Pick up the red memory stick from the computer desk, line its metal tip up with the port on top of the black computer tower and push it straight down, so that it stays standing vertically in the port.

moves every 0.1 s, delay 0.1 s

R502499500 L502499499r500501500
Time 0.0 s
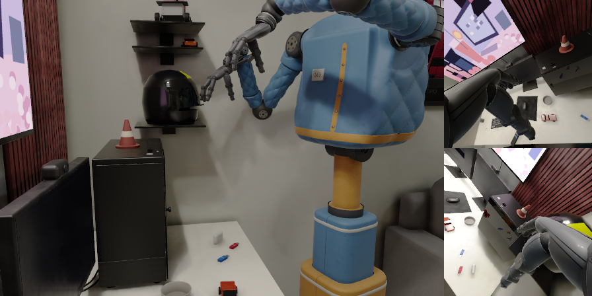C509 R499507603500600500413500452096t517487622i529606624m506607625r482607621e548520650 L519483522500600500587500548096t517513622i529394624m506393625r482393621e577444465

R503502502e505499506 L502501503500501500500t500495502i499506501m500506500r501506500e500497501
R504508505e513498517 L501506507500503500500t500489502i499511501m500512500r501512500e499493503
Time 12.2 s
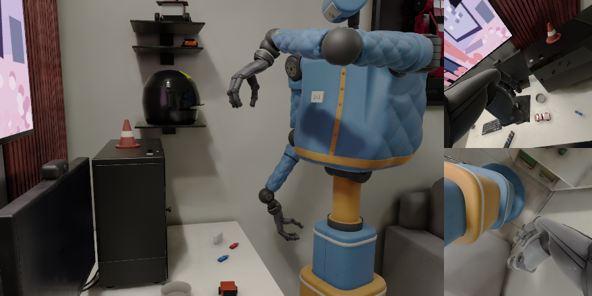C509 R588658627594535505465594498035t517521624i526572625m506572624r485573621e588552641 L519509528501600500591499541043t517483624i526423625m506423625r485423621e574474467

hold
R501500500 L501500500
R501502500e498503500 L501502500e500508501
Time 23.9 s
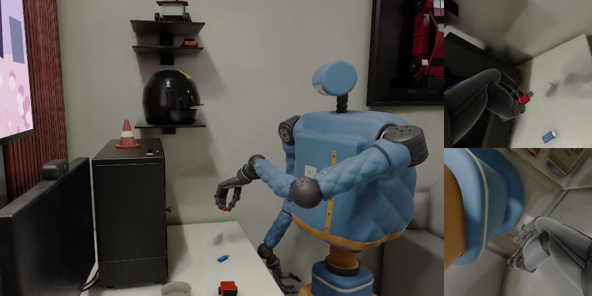C509 R587723628594534505466594499035t517521624i526572625m506572624r485573621e586617640 L505610580474595482575509434012t516467623i525437625m506438625r487445621e564573500

L488460487491506514500e489462486
L488462486491506514500e492467488
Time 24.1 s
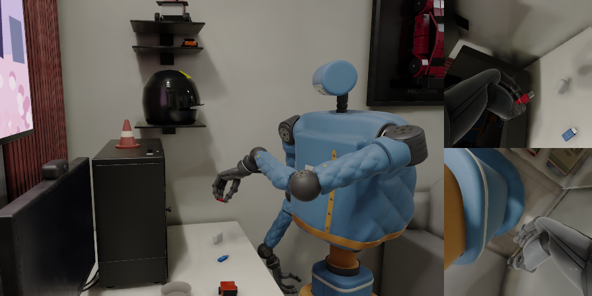C509 R587723628594534505466594499035t517521624i526572625m506572624r485573621e586617640 L501598576460588476569512429012t516467623i525437625m506438625r487445621e561562495

L488463486490506514500
L487464485490507513500
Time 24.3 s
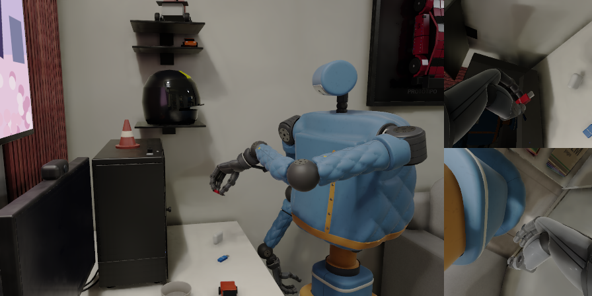C509 R587723628594534505466594499035t517521624i526572625m506572624r485573621e586617640 L497589573449582472564514425012t516467623i525437625m506438625r487445621e560556493

L486464485491507513500
L486465484491506514500
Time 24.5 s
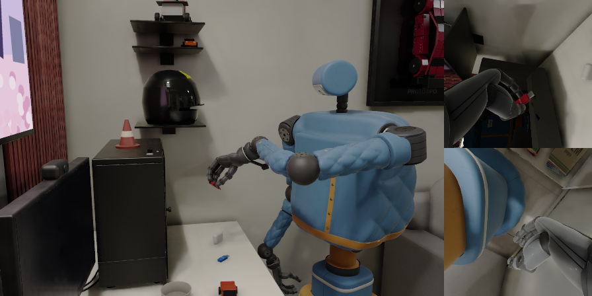C509 R587723628594534505466594499035t517521624i526572625m506572624r485573621e586617640 L494581570440574469558514420012t516467623i525437625m506438625r487445621e559551490

L485466484491506514500
L484467483491506514500t504481494m500509496e502479485
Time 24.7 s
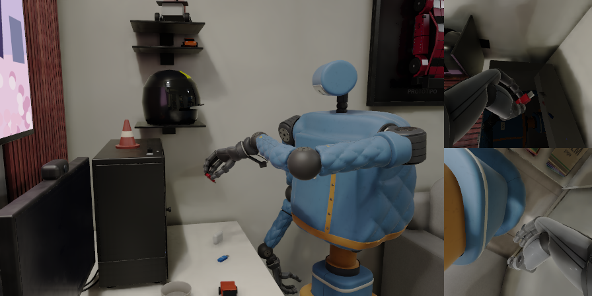C509 R587723628594534505466594499035t517521624i526572625m506572624r485573621e586617640 L490574566431564468553515416012t516467623i525437625m506438625r487445621e559547487

L484467483491507514500
L483466481491507514500
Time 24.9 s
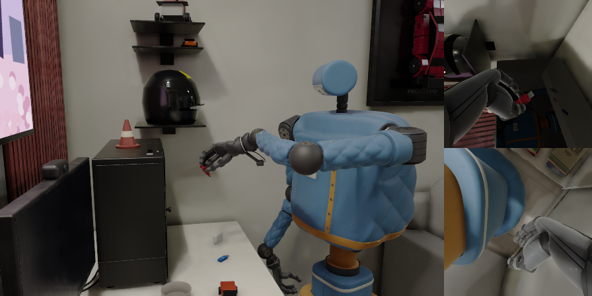C509 R587723628594534505466594499035t517521624i526572625m506572624r485573621e586617640 L485566562423554467547514413012t517467623i525437625m506438625r487445621e560542483

L481466480491506514500
L479467480490506514500
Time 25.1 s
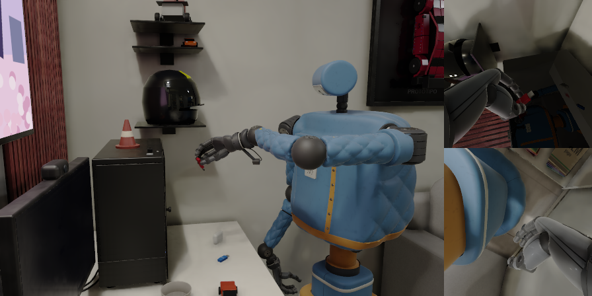C509 R587723628594534505466594499035t517521624i526572625m506572624r485573621e586617640 L481558558416543468541513410012t517467624i525437625m506439625r487445621e561538479

L478467479490507514500
L475467477491506514500
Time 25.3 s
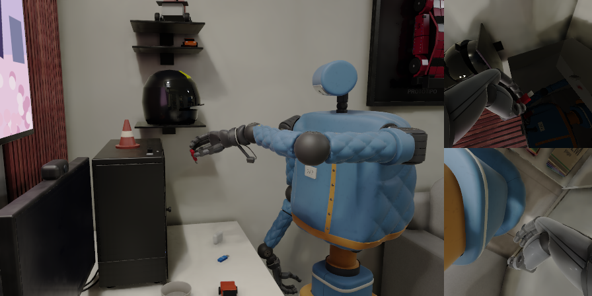C509 R587723628594534505466594499035t517521624i526572625m506572624r485573621e586617640 L475551554410531469535509407012t517467624i525437625m506439625r487445621e563535476

L472468476492506513500
L468471476492506513500
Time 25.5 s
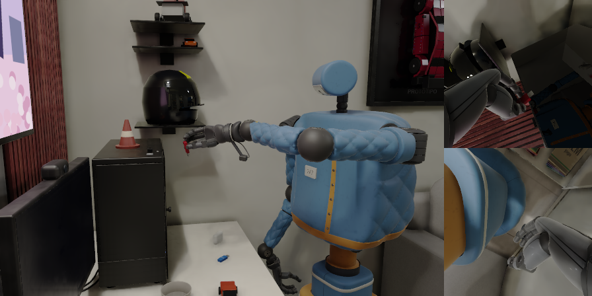C509 R587723628594534505466594499035t517521624i526572625m506572624r485573621e586617640 L469543549406520472530506405012t517467624i525437625m506439625r487445621e564533474

L466475476492505512500
L467484479493505510500
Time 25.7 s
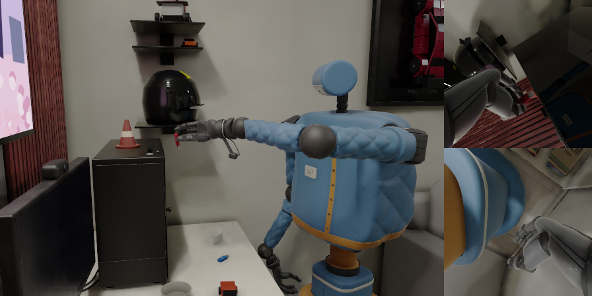C509 R587723628594534505466594499035t517521624i526572625m506572624r485573621e586617640 L461537544404509475525503403012t517467624i525437625m506439625r487445621e564532474

L469491483495504508500
L473499487
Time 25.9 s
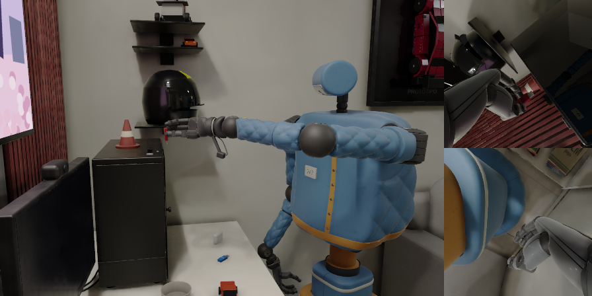C509 R587723628594534505466594499035t517521624i526572625m506572624r485573621e586617640 L453534539402501478522499402012t517467624i525437625m506439625r487445621e563532476

L479503492
L486505495
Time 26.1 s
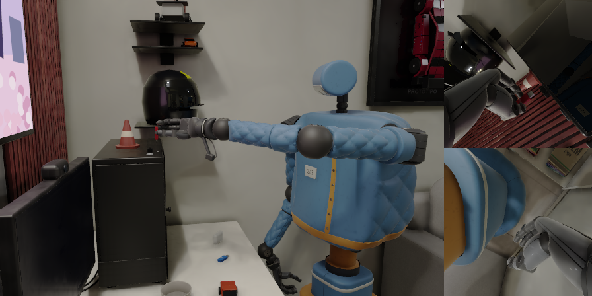C509 R587723628594534505466594499035t517521624i526572625m506572624r485573621e586617640 L447534537402499479521499402012t517467624i525437625m506439625r487445621e562533479

L492504497
L497502498
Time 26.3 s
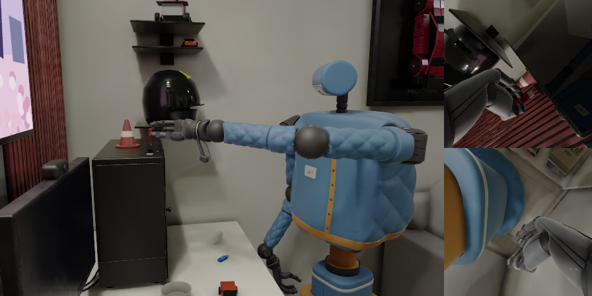C509 R587723628594534505466594499035t517521624i526572625m506572624r485573621e586617640 L444535536402499479521499402012t517467624i525437625m506439625r487445621e561534481

hold
hold
